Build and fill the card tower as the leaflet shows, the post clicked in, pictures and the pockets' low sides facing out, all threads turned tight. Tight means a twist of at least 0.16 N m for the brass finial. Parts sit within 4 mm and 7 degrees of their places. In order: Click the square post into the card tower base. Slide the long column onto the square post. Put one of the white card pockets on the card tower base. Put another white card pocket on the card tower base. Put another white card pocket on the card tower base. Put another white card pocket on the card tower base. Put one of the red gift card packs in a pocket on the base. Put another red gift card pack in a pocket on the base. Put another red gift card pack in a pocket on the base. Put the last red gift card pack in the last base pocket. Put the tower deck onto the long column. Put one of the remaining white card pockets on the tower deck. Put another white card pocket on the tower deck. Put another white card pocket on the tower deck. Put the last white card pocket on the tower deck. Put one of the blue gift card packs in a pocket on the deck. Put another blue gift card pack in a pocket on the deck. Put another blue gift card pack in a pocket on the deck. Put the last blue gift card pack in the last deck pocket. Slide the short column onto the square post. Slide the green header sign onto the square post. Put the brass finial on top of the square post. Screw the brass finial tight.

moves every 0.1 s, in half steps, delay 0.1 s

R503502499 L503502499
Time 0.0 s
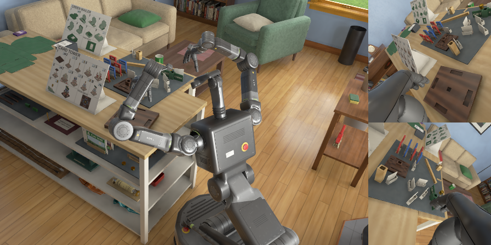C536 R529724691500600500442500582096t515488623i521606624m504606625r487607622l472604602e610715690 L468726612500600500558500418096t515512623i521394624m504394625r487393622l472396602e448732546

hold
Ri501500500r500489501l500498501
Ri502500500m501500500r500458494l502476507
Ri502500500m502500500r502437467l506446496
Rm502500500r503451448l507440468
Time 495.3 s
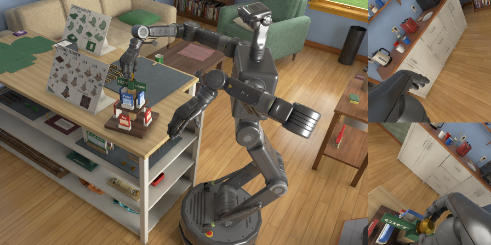C536 R450715637500600500459500409026t515525624i524565626m506565625r490540566l479539559e525676699 L515688496500600500590500544096t515512623i521394624m504394625r487393622l472396602e606653469

R504502502500494500500t500510498i499494498m500497499r500500497l500500497
R501500503502548501500t501511498m500496499l501500497e524478535 Le499500502
R500502504502582501500i499494499m500495499r500500497e537460550
R501502503500596500500t502510498i499493498r500500497l501501498
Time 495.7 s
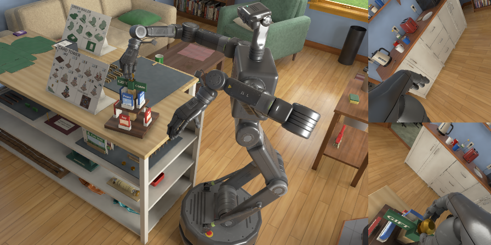C536 R450715637500600501454501411024t515527624i524565625m506566625r490540563l479539556e523677697 L515688497500600500590500544096t515512623i521394624m504394625r487393622l472396602e606653469

R501502503497594501500m500494498l500500498
R501502503499592502500r500500497l500500498e518444508
R501502503500592500500r500501497l500500498
R502502501500594500500e492460474
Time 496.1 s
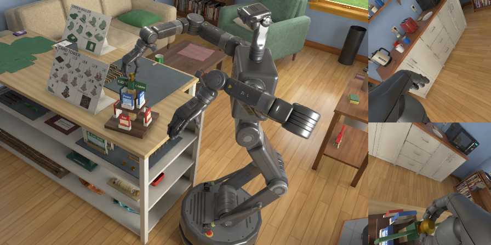C536 R450715637500600500410500455023t515527624i525565625m507566625r490540560l479540554e529668703 L515688496500600500590500544096t515512623i521394624m504394625r487393622l472396602e606653469

R502502501500602500500t502509498r500501498l500501498
R501502503502610501500
R501502503503616499500e461470416
R502502501503620499500m499494498r500501499l500501499
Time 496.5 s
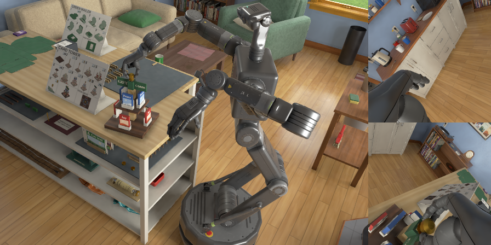C536 R450715637500600499403500524023t515527624i525565625m507566625r490541557l478541552e526661695 L515688497500600500590500544096t515512623i521394624m504394625r487393622l472396602e606653469

R502500501502618501500
R502502501502618501500t501508498i498494498m500496498e463502393
R501502503500616500500t500503499i499498499m500498499
R502500501501606498500t500499500i500501500m501501500r500499501l500499501
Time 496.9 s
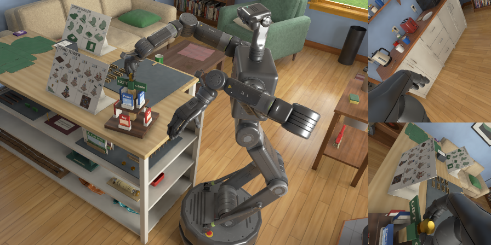C536 R450715637500600500450500587024t516526624i524565625m506565625r490542557l478542551e518659676 L515688496500600500590500544096t515512623i521394624m504394625r487393622l472396602e606653469

R502500501501536498500i501501500m500502500
R502502501500454500500t501499500i500502500m500502500e512484541
R502502505499398502500t500498500i500502500m500502500
R504502506500384500500t500495500i500506500m500505500r500500501
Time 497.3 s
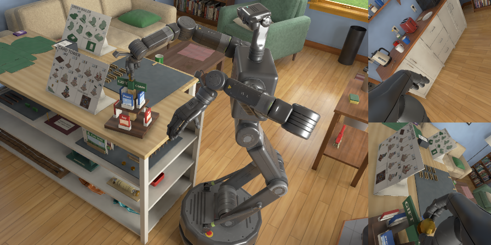C536 R450715637500600500458500591027t516525624i525567625m506568625r490541558l478541552e515661668 L515688496500600500590500544096t515512623i521394624m504394625r487393622l472396602e606653469

R501500503500382500500i500506500m500505500r500500502l501498502e539492606
R500502500500382500500i499504500r500501505l501499505
R500502500498384499500r500500504
R501502503498384499500t499503500i499497500m500498500r500500506l500500505e539528582
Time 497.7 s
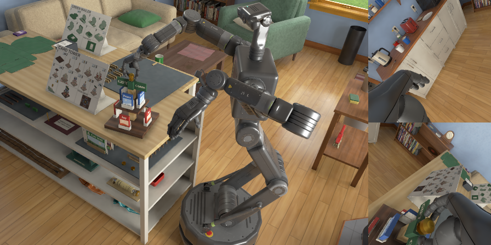C536 R450715637501600501406500533037t516521624i524573625m507573625r490541561l479539555e523659688 L515688496500600500590500544096t515512623i521394624m504394625r487393622l472396602e606653469

R499500502497392501500t499505500i500495500m500495500
R499502502497400501500i500495500
R499502502497406501500t500504500i500495500m500495500
R498502504497408501500t500503500i500495500m499500500
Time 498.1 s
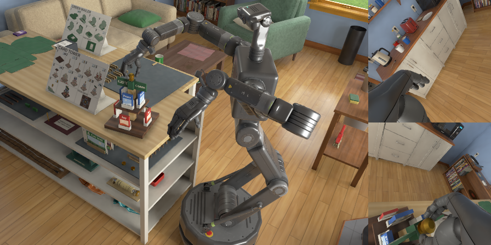C536 R450715637501600501405501470029t515525624i524569625m507569625r490541566l478539559e528665701 L515688497500600500590500544096t515512623i521394624m504394625r487393622l472396602e606653469

R499502502499410502500t500503500i500499500m500501500
R499502502500404500500t500499500i500499500m500499500e472562474 Le500498500
R499504502500398500500t500504499i499496499m500496499r500500499
R500506500500418500500t501508498i499494498m500494498r500500497l501500497
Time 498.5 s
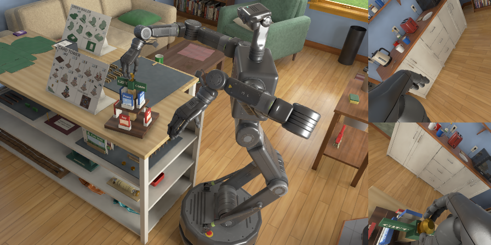C536 R450715637500600500448500415026t515526624i524567626m506568625r490541566l478539559e526675701 L515688497500600500590500544096t515512623i521394624m504394625r487393622l472396602e606653469

R500504500499456502500t501511497i499494498m500495498
R502502501502512501500m500496499r500500497
R501502503502560501500r500500497l501501498
R501502503500590500500t500510498i499495499l501501498e535472553
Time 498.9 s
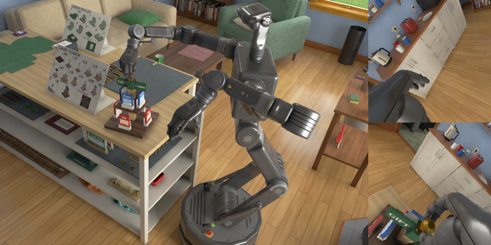C536 R450715637500600500464501407023t515527624i524565625m506566625r491541562l479539556e522680695 L515688496500600500590500544096t515512623i521394624m504394625r487393622l472396602e606653469

R501502503499596502500m500495499r499500497l500500498
R502502501499596502500l500500498
R500504500500596500500i499494499r500501497l500500498
R499502502498598499500e498456486
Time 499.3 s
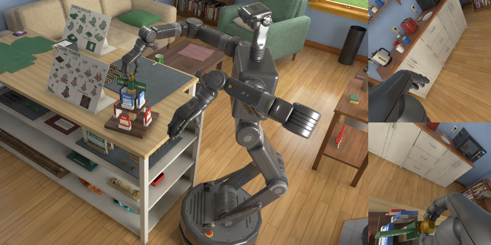C536 R450715637500600500415500447023t514528624i524566625m506567625r490540559l479540554e528674703 L515688496500600500590500544096t515512623i521394624m504394625r487393622l472396602e606653469

R499504502498602499500t502509498r500501498l500501498
R499504502500608500500
R499504502500616500500e462468425
R499502502500618500500r500501499l500501499
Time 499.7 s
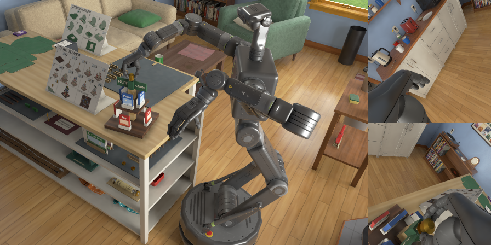C536 R450715637500600500401500515023t515528624i524566626m506567625r490542557l478541552e526666697 L515688496500600500590500544096t515512623i521394624m504394625r487393622l472396602e606653469

R501502503500616500500
R501502503500616500500e460494396
R501502503500616500500t500506499i500497499m500497499
R501502503501618498500t500501500i500499500m500499500
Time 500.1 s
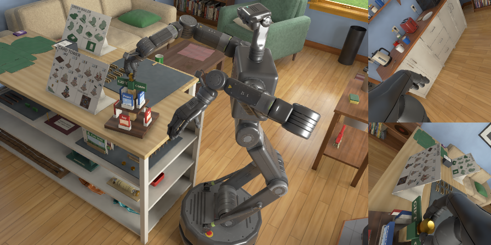C536 R450715637500600500442500581024t515527624i524565626m506566625r490542556l478542551e518663679 L515688496500600500590500544096t515512623i521394624m504394625r487393622l472396602e606653469

R504502502501596498500t500499500i500501500m500501500
R504502502500554500500t500499500i500502500m500502500
R503504503500518500500t500498500i499503500m500503500
Rt500498500i499503500m500503500
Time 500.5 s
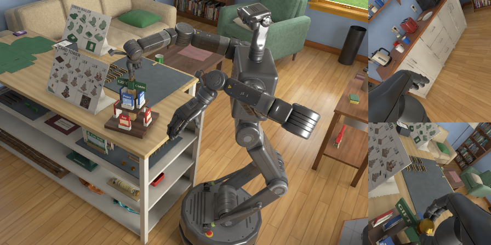C536 R450715637500600500491500600027t515525624i524567626m506568625r490542556l478542551e513667662 L515688496500600500590500544096t515512623i521394624m504394625r487393622l472396602e606653469

Rt500495500i500506500m500505500r500499502l501498502
Rr500498506l501497503
Rl500498505
R499500502500498500500
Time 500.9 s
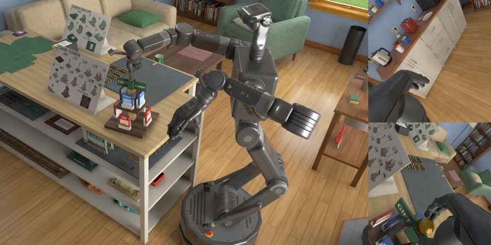C536 R450715637500600500492500600037t515521624i524573626m506573625r490541560l479539553e513667662 L515688496500600500590500544096t515512623i521394624m504394625r487393622l472396602e606653469

R499500502500468500500r500500502l500500502
R499502502500426500500r500500502l501500502e518474572
R500502504500394500500r500500502
R502502505500384500500r500500502l500500502
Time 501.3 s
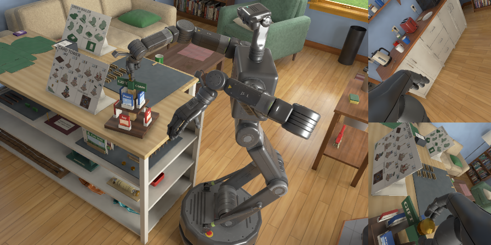C536 R450715637500600500461500592038t515520624i524574626m506573625r490540563l479539557e514665667 L515688496500600500590500544096t515512623i521394624m504394625r487393622l472396602e606653469

R503502503497384501500r500500502l500500502e538494608
R502502501497384501500
R502502501498384499500
R500502500500384500500t500501500i500498500m500499500e540524580
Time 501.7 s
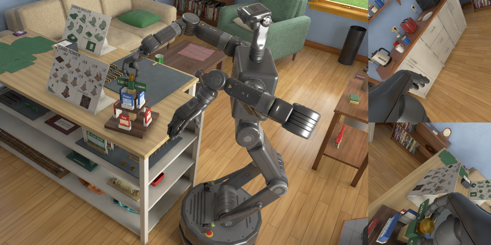C536 R450715637500600500407500537038t515520624i524574626m506573625r490540566l479539559e521663688 L515688496500600500590500544096t515512623i521394624m504394625r487393622l472396602e606653469

R499502502499388502500t500505500i500494500m500495500
R499502502497396501500i500494500
R498502504498402499500t500505500i500493500m500495500
R497502503498406499500t500504500i500493500m500499500
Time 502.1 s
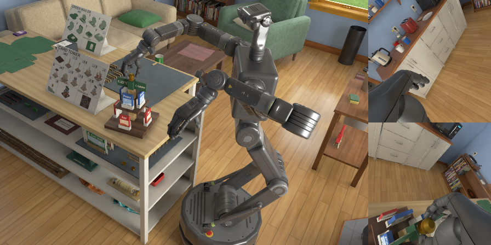C536 R450715637500600500407500464029t515524624i524568626m506569626r490540566l479539559e528669702 L515688497500600500590500544096t515512623i521394624m504394625r487393622l472396602e606653469

R499502502500406500500t500504500i500498500
R500502500500402500500t500502500
R501502503500398500500t500504499i499495498m500497499
R500504500497418501500t500508498i499492498m500494498r500500498l500501498
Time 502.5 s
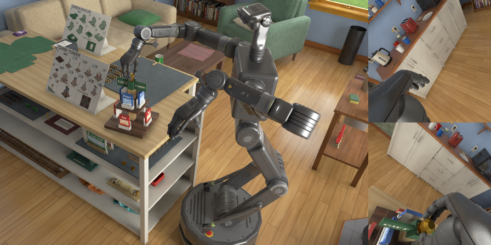C536 R450715637500600501448501415026t515527625i524567626m506569626r490540566l479539559e526677700 L515688497500600500590500544096t515512623i521394624m504394625r487393622l472396602e606653469

R500504500497456501500t500511497i499491498m500493498r500500497l501500497
R499502502500512500500m500495498l501500497
R501502503502560501500t500510497i499495498m500497499r500500497l501501498
R501502503502590501500t500508498i499496499m500498499r500500497l500500498e535472553
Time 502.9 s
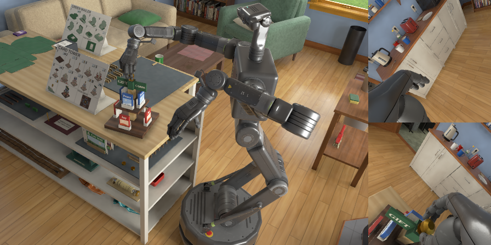C536 R450715637501600500464500407023t515527624i525564626m507566625r491540563l479539556e522680695 L515688496500600500590500544096t515512623i521394624m504394625r487393622l472396602e606653469

R501502503500596500500t501508498l500500498
R499502502500596500500i499494499m499496499r500500497l500500498
R499502502500596500500t502509498i498493498m499495499l500501498
R499502502500596500500t502510497m499494498r499501497l500501498e498454486
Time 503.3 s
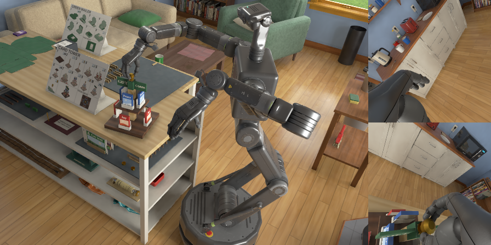C536 R450715637500600500420501441023t514528624i525565626m507568625r491540560l479540554e528674703 L515688496500600500590500544096t515512623i521394624m504394625r487393622l472396602e606653469

R501502503500600500500
R501502503500610500500l500501499
R501502503500616500500t501510498m500495499r500501499l500501499
R500502504500618500500e459474413
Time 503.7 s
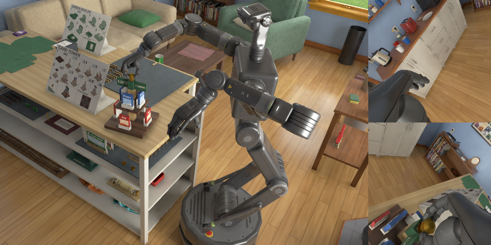C536 R450715637500600500401500515023t516528624i524565626m506567625r490541557l478541552e525667697 L515688496500600500590500544096t515512623i521394624m504394625r487393622l472396602e606653469

R501502503500618500500
R501502503500618500500t500510497r500501499
R501502503500616500500t500506499i499496499m500498499e465506394
R503502503501616498500t500501500i500499500m500499500r500499500
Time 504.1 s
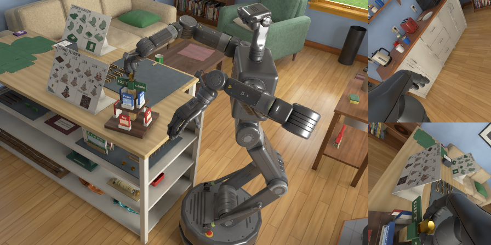C536 R450715637500600499442500581023t516527624i524565626m506566625r490542556l478542551e518664679 L515688496500600500590500544096t515512623i521394624m504394625r487393622l472396602e606653469

R504502502503578499500t500499500i500501500m500501500r500499501e487498419
R504502502502494501500t500499500i500502500m500502500
R503502503500420500500t500498500i500502500m500503500e525466575
R504502506498388499500t500497500i500502500m500503500
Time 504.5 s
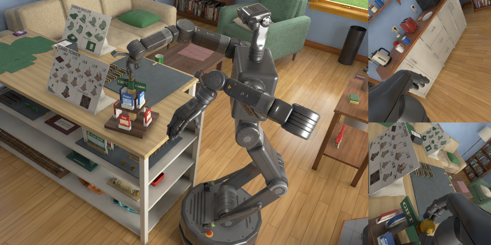C536 R450715637500600500467500594027t516526624i524567626m506568625r490541557l478542551e514664666 L514689496500600500590500544096t515512623i521394624m504394625r487393622l472396602e606653469

R503500503500382500500t500495500i500507500m500505500r500500502l500499501
R500502500500382500500i499506500r500499504l501498505
R500500500500384500500l500499504
R499502502498382499500r500499506l500499502
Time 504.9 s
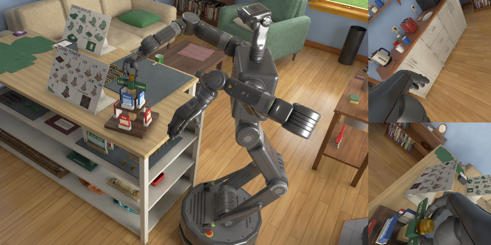C536 R450715637500600501414500551036t515521624i524573626m506573625r490541559l478540553e521662686 L515688497500600500590500544096t515512623i521394624m504394625r487393622l472396602e606653469

R499502502497386501500t500506500i500493500m500495500r500500506l500499505
R498502504497396501500e527532552
R499500502497404501500i500493499m500495500
R499500502498406499500t499504500i500497499m500495500
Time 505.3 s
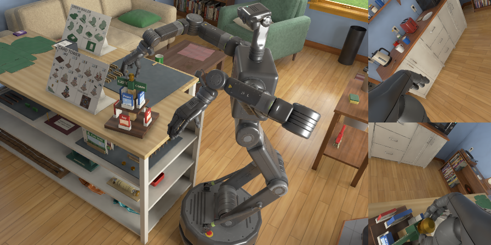C536 R450715638500600501405500470028t516526624i524568626m506569625r490540566l478539559e528668701 L515688497500600500590500544096t515512623i521394624m504394625r487393622l472396602e606653469

R499504502498406499500t499504500m500495500
R499502502500404500500t499500500i500499500m500499500
R499502502499402502500t500504499i500497500m500498499r500500499l501500499
R500504500499406502500t500509498i499495499m500497498r500500497l501500498
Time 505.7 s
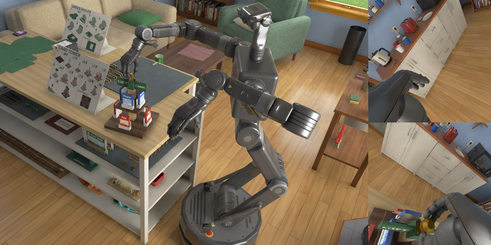C536 R450715638501600501442501419026t515526625i524567626m506567626r490540566l478539560e527675701 L515688497500600500590500544096t515512623i521394624m504394625r487393622l472396602e606653469

R502504501497440501500t501511497i499493498m500495498l501500497
R502502501500484500500r500500497
R502502501502538501500t500512497i499493499m500495499r500500497l501500497
R502502501502576501500m500494498r500500497
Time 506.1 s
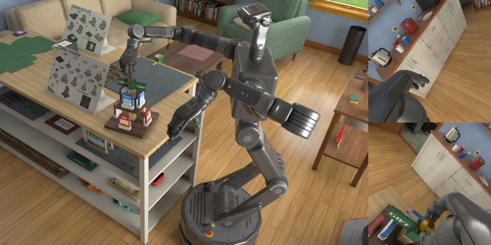C536 R450715637500600500469500405023t516528624i524566625m506566625r490540563l479539557e522680695 L515688496500600500590500544096t515512623i521394624m504394625r487393622l472396602e606653469

R501502503500594500500r500500497l500500498e536462547
R501502503500596500500t502512497i499494498r500500497l500500498
R499502502500596500500
R500502500499598502500r500501497l500501498
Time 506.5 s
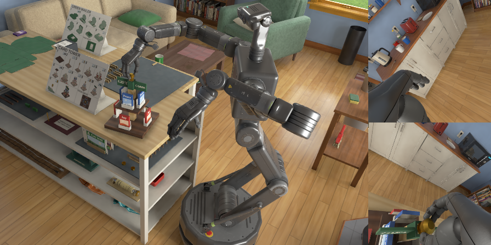C536 R450715637500600501420501440023t515528624i524566626m506566625r491540559l479539554e528674702 L515688496500600500590500544096t515512623i521394624m504394625r487393622l472396602e606653469

R500502500499598502500
R502502501500606500500
R499502502500612500500r499501499l500501499
R499502502500618500500e461468418
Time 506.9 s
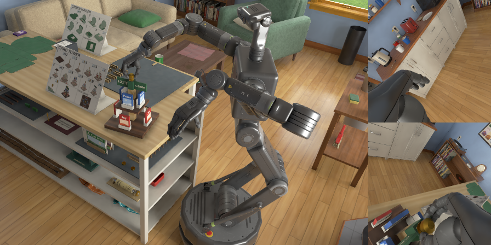C536 R450715637500600500400500505023t515528624i524566625m506566625r491541557l479540552e527667699 L515688497500600500590500544096t515512623i521394624m504394625r487393622l472396602e606653469

R499502502500618500500
R501502503500618500500t501511497i499493498r500501499l500501499
R501502503500618500500t501509498i499494499m500496499
R501502503500618500500t500504500i500498500m500498500l501500500e466510387
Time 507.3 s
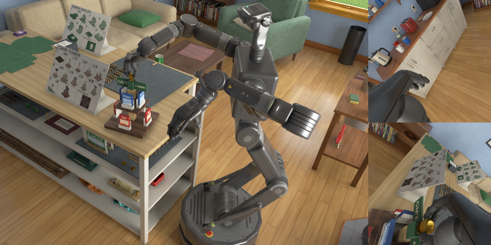C536 R450715637500600500434500575023t516528624i524566625m506566625r490542556l478541551e519663682 L515688496500600500590500544096t515512623i521394624m504394625r487393622l472396602e606653469

R501502503500612500500t500500499i500501500m500501500r500499501l500499501
R504502502500576500500t500499500i500502500m500502500
R504502502500536500500t501499500i500502500m500502500
Rt501498500i500502500m500503500
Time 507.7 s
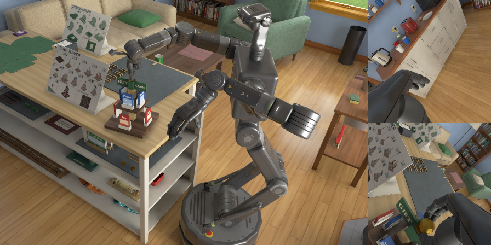C536 R450715637500600500491500600027t515526624i524568626m506568625r490541557l478541552e513666662 L515688496500600500590500544096t515512623i521394624m504394625r487393622l472396602e606653469

Rt500496500i500505500m500505500r500500501l501500501
Rt500495500r500500502l501499504
Rr500499506l501499503
Rt500498500r500499504l501498503
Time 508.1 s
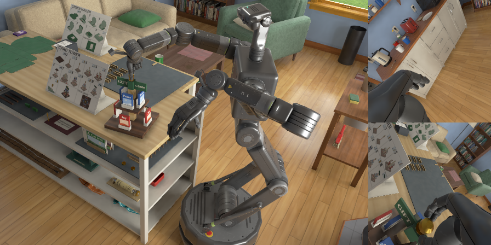C536 R450715637500600500493500600036t515522624i524573626m506572626r490541559l479540554e513666662 L515688496500600500590500544096t515512623i521394624m504394625r487393622l472396602e606653469

R498502504500480500500l500499504
R498502504500438500500r500500502
R500502504500402500500r500500502l500501503e525472595
R503502503500386500500r500500502
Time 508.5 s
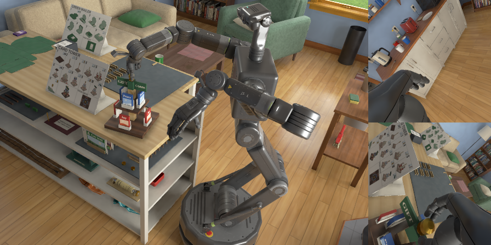C536 R450715637500600500467500594037t515521624i524573626m506573626r490540563l478539558e514665666 L515688496500600500590500544096t515512623i521394624m504394625r487393622l472396602e606653469

R504502502500384500500r500500502
R502502501498384499500r500500502
R499502502498384499500e543512597
R499502502498382499500
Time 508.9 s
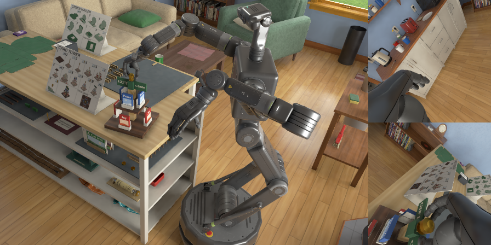C536 R450715637501600500409500542037t515520624i524573626m506573626r490540566l479539559e521663687 L515688496500600500590500544096t515512623i521394624m504394625r487393622l472396602e606653469

R499502502499388502500t500505500i499493500m500495500
R499502502499396502500
R499502502498404499500t500505500i500493500m501495500e516532532
R499502502498408499500t500504500i500498500m501494500
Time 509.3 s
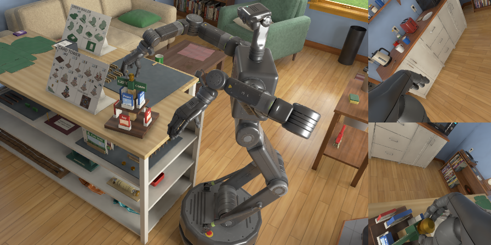C536 R450715637500600501405500469029t515525624i524568626m506569626r490540566l479539559e528668701 L515688497500600500590500544096t515512623i521394624m504394625r487393622l472396602e606653469

R499502502498408499500t500504500i500499499m500499500
R499504502500404500500t499501500
R500502500500398500500t500503499i500494499m500497499
R500502500499406502500t500508498i499492499m500494498r500500498l500500498
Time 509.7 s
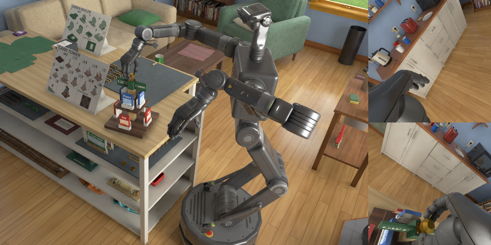C536 R450715638501600500435501424026t516527625i524567625m506568626r490540566l479539559e526676701 L515688497500600500590500544096t515512623i521394624m504394625r487393622l472396602e606653469

R502502501497442501500t500511497i499491498m500493497r500500497l501500497
R502502501499488502500i499494498m500495498r500500497
R501502503502542501500t500508498i499496499m500497499r500500497l501501497
R501502503502580501500r500500497
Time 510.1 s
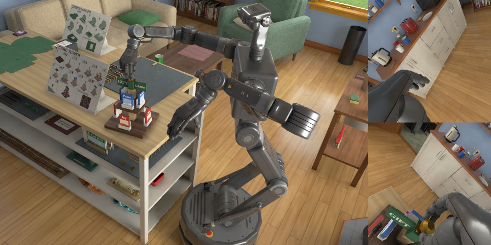C536 R450715637500600500468500405023t515527624i524564625m506566625r490540563l479540557e522680695 L515688496500600500590500544096t515512623i521394624m504394625r487393622l472396602e606653469

R501502503500596500500m500496499r500500497l500500498e536466547
R501502503500594500500i499495499r500500497l500500498
R501502503500594500500t501509498m500494498l500500498
R501502503500596500500t502510498i499494499r500501498l500501498
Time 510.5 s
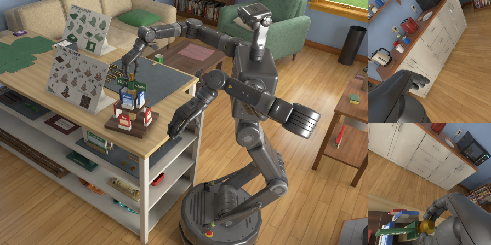C536 R450715637500600501419501442024t515527624i524565626m506567626r491540559l479540554e528674702 L515688496500600500590500544096t515512623i521394624m504394625r487393622l472396602e606653469

R501502503500598500500t502511497i499493498l500501498e491458476
R499502502500606500500r499501498
R499502502500612500500r499501499l500501499
R499502502500618500500t500508498i499494498e461472418
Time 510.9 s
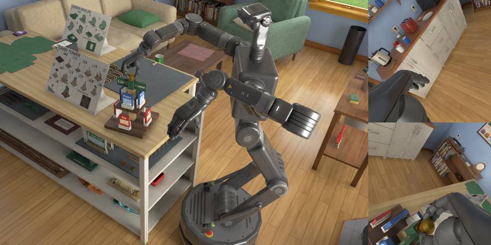C536 R450715637500600500400500507023t516528624i524565626m507566626r490541557l478541552e526667699 L515688496500600500590500544096t515512623i521394624m504394625r487393622l472396602e606653469

R501502503500618500500t500507499i499495499m500495499r500502499
R501502503500618500500
R501502503500618500500t500506499i499497499m500497499e462502392
R502502501500616500500t500502499i500499499m500499499r500499500
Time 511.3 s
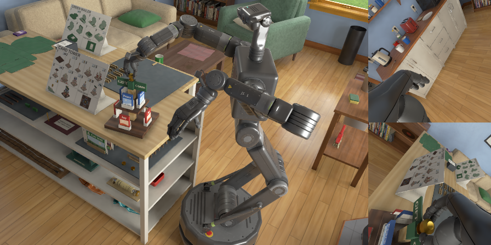C536 R450715637500600499436500576024t515526624i524565626m507566626r490543556l478542551e518664681 L515688496500600500590500544096t515512623i521394624m504394625r487393622l472396602e606653469

R504502502502602501500t500500499i500501500m500501500
R504502502500528500500t501499500i500502500m500501500
R501502503500446500500t501499500i500502500m500502500e514482551
R502502505500394500500t500498500i500502500m500502500
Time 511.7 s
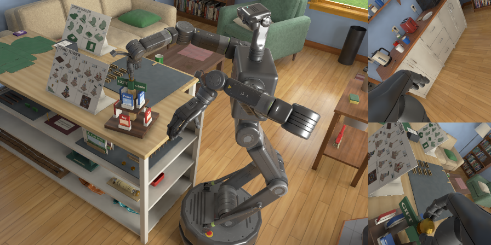C536 R450715637500600500474500596027t515525624i524567626m507568626r490542556l478542551e514666665 L514689496500600500590500544096t515512623i521394624m504394625r487393622l472396602e606653469

R503502503500384500500t500495500i500506500m500506500r500499502l500499501
R502502501500382500500r500499504l500500503
R500500500500382500500t500497500l500499504e543506599
R501502503500382500500r500500506
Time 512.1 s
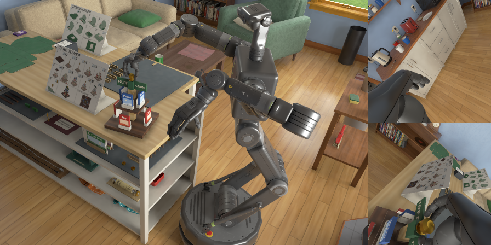C536 R450715637500600500413500550037t515521624i524572625m507573626r490541559l478541553e520664685 L515688496500600500590500544096t515512623i521394624m504394625r487393622l472396602e606653469

R501500503498384499500t500504500i499497500m499496499r500500506l501498506
R501502503497390501500t500505500i499495500m499494499e533530562
R499502502497398501500i500495500m500494500
R497502501497404501500t499504500i500495500m500495500
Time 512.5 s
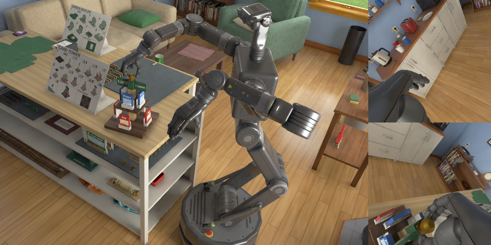C536 R450715638500600501403500475030t516524624i524569626m506569625r490540566l479539559e527668700 L515688497500600500590500544096t515512623i521394624m504394625r487393622l472396602e606653469

R497502501498404499500t499503500i500499500m501500500
R499502502498404499500t500503501i500501500m500501500
R500502500500400500500t500501500i500498500m500498500
R500502500499400502500t500504499i499495499m500495499r500500499l500500499
